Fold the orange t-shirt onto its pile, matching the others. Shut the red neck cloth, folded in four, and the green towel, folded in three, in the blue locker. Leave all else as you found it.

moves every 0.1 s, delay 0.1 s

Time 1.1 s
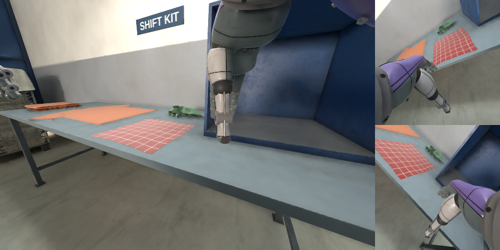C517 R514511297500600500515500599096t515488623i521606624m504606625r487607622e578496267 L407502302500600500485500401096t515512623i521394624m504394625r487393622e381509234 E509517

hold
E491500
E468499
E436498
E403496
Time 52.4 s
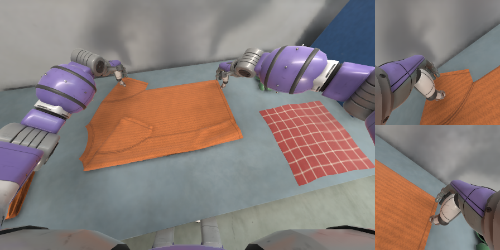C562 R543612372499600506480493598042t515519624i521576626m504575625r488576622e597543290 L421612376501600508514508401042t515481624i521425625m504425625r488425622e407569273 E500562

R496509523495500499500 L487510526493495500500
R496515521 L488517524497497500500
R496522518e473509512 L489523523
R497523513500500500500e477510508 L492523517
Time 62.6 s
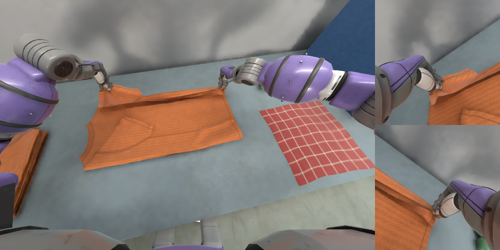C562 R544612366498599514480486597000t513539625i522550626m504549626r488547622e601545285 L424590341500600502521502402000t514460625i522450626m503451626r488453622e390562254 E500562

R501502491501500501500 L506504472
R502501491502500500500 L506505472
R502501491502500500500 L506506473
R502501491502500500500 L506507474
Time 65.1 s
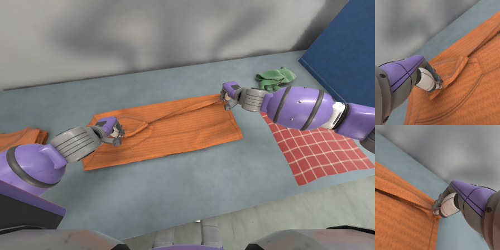C562 R546621354496597524480476595000t513539625i522550626m504549626r488547622e608553274 L432619304499600504521504402000t514460625i521450626m503451626r488453622e385560224 E500562

R499496501487500497500t502480500i500522501m500524500r499530501e494483517 L500496501494500499500t501522500i500476500m500476500r499473501
R499495502486500497500t503475500i502525500r501521499e493482518 L500496502493500499500t501527500i499476500m501479500r500480500
R499496502486500498500t501475501i502523499m500517499e491484517 L501497503493500498500i500479499m501482500r501490499
R498498504486500497500t500490500i500509499m500508499r501504498 L502498506491500498500t500510499i500492499r501494499
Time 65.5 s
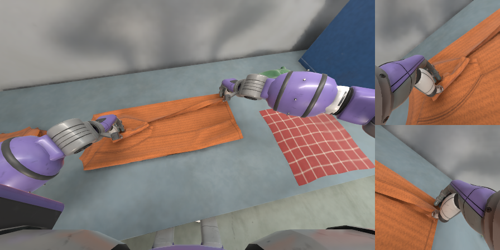C562 R546619354499600507480493598028t515526624i521568626m504569626r487574623e606546280 L432618304500600495521495402028t515474625i521431626m504431626r487429623e384559228 E500562

R496497507486500497500t500498500 L502498510489500498500t500501500i500498500m500496500
R495498508487500497500i500498500m500501500 L502499514488500498500
R495498509487500497500 L503500516489500497500
R497501507488500498500i500499500 L505501514490500497500
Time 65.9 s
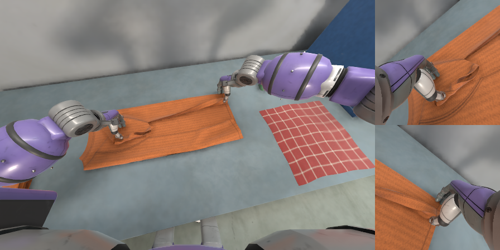C562 R545618356503599487480514597046t515516624i521578625m504577625r488577621e599542288 L433617307504598480521480404046t515484624i521423625m504423625r488424622e387563235 E500562

R498503504490500498500 L505503509492500498500
R499506501492500498500 L505505504494500499500
R499507500495500499500 L503507502497500500500
L502505501499500500500
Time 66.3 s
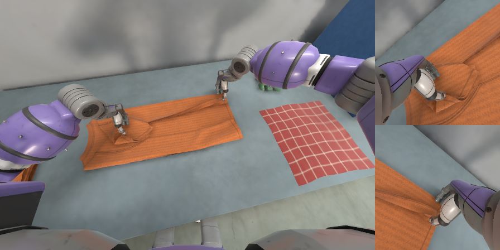C562 R544619357506596471480530593045t515516624i521577625m504577625r488578621e592542293 L435618311507594468520467408045t515483625i521423625m504423625r488423622e391568243 E500562

hold
hold
hold
R501501498 L498500496499500500500
R501501496 L497499492
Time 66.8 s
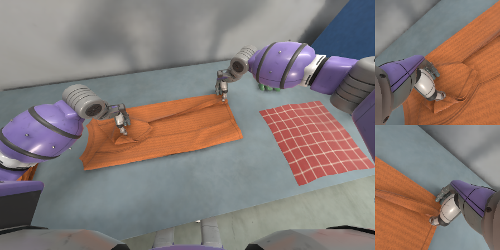C562 R544620357506595469480531593045t515516624i521577625m504577625r488578621e591542294 L435619311507594467520466408045t515483625i521423625m504423625r488423622e392569244 E500562

R502501493 L497499487498500499500
R502500490 L496499484497500499500
R502500489 L496499483497500499500
R502500489 L497499482497500499500
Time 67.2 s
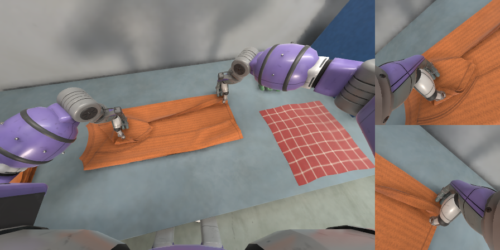C562 R545621354506595470480531593045t515516624i521577625m504577625r488578621e593542292 L434619306508593464519463409045t515483625i521423625m504423625r488423622e389566241 E500562

R502501488500500500500 L499500482496501499500
R503501487e509496495 L500500482496500499500
R503500486 L502500480495500499500
R502499486 L503499479495500499500
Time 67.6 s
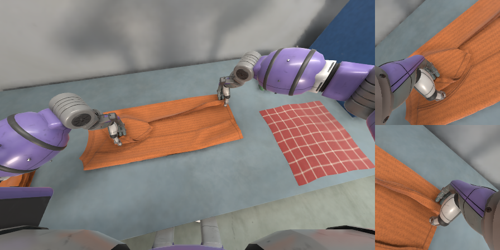C562 R546621349507595470481531593045t515516624i521577625m504577625r488578621e597541290 L433619298509591459518458411045t515483625i521423625m504423625r488423622e386562236 E500562

R502500486 L503499479496500499500
R502501485 L503500478496500500500
R502500485 L504500478496500500500
R503500485 L505500480495500499500
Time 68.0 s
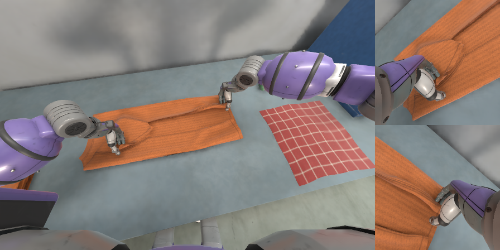C562 R546620342506595470481531593045t515516624i521577625m504577625r488578621e601541287 L435618289510588454518453414045t515483625i521423625m504423625r488423622e384558233 E500562

R503500485 L504500483495500499500
R504500486500500500500 L503500486496500499500e497492499
R504500488 L503499490496500499500
R505500489 L503498493495500499500
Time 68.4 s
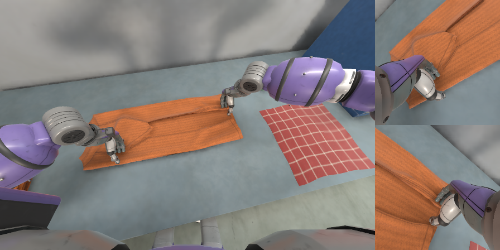C562 R548620336506595470481531593045t515516624i521577625m504577625r488578621e605540283 L436618281511585448517447417045t515483625i521423625m504423625r488423622e382555232 E500562

R505497490501500500500 L502496496495500499500
R505492491 L502493498495500499500
R505488491502500501500 L503489500495500499500
R505485492502500501500 L504487501495500499500
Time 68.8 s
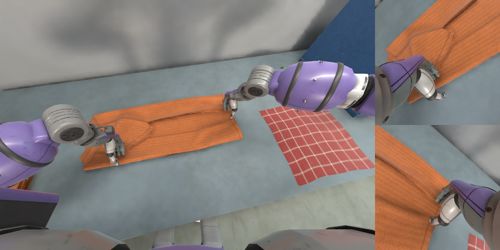C562 R550619332506596471481529594045t515516624i521577625m504577625r488578621e609540280 L438616279512581442517441421045t515483625i521423625m504423625r488423622e383556233 E500562

R506482493 L504484501495500499500
R506480493501500500500 L504483502495501499500
R505483494 L504485502496501499500
R503488496501500500500 L503490502497500499500
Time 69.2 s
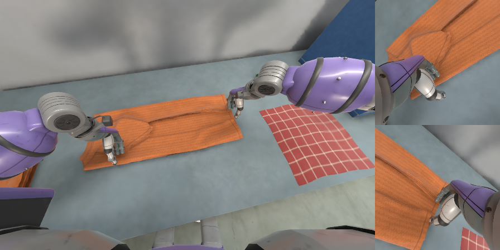C562 R552612328506596474480527594045t515516624i521577625m504577625r488578621e613536275 L439609279513576437515435425045t515483625i521423625m504423625r488423622e384557237 E500562

R502494498 L502495501
hold
R500500500
hold
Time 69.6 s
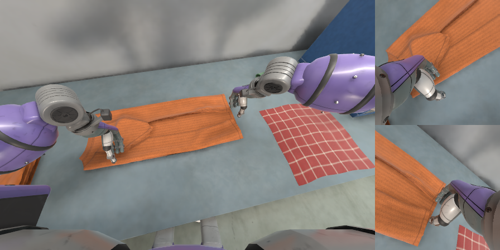C562 R554608327505597475481526595045t515516624i521577625m504577625r488578621e615535273 L440607279514574435515433427045t515483625i521423625m504423625r488423622e384558239 E500562

L501500502
R501500498500497500500e502496499 L505498508502503500500
R502500496501493501500 L510496515503506500500
R503500494502489501500 L516494524505510499500e512511526
R503500491502487501500 L521493530507513499500e514509532
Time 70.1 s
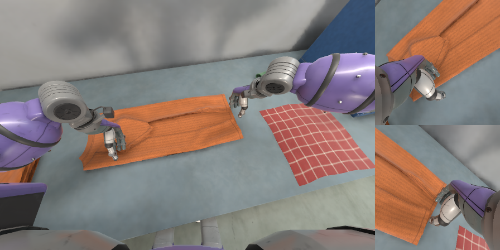C562 R554608326506597476476525594045t515516624i521577625m504577625r488578621e616534272 L442605282511576436511435425045t515483625i521423625m504423625r488423622e387561242 E500562

R503500490502486502500 L524493533508515499500e515506535
R503500490501485502500 L525494533508515498500e517506534
R503500491501485502500 L526494533509514498500
R503500491502485501500 L527495531509514498500
